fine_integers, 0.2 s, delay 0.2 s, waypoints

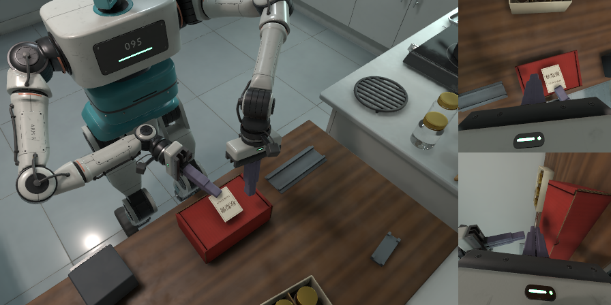R 513 -2 122, 94 27 -20, -20 0 -98, 0. L 574 65 151, 16 -16 -98, -11 -98 14, 0. Base. Camera 942 -273 928, -50 37 -78, 60 80 0
51266,-167,12153,-14499,11591,-8813,26,57406,6498,15129,29792,-1525,2459,0,0,0,0

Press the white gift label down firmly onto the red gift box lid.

51320,-199,11972,-14507,11617,-8775,23,57463,6170,15038,29706,-1508,2445,2,24,-14,1
